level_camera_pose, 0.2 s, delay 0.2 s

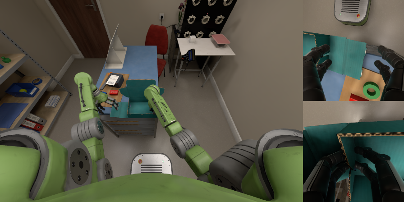R 39 716 385, 14 98 10, -99 14 1, 0, tips 18 -5 146, 18 9 145, -18 5 146, -18 -9 146. L -302 648 348, 30 93 -22, -95 27 -13, 100, tips 19 58 146, 18 -58 147, -18 -58 147, -18 58 147. Base. Head 0 57. Camera 1575, 0 84 54, 100 0 0
R510679346514598510401514501000t500500500i500500500m500500500r500500500 L425662337530593478405527487100t500500500i500500500m500500500r500500500 B500500500 E500500

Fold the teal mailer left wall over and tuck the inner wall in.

R510681346514598510401514501000t501510495i500487495m500487493r500516493 L407670333553583484416550479100i500499500
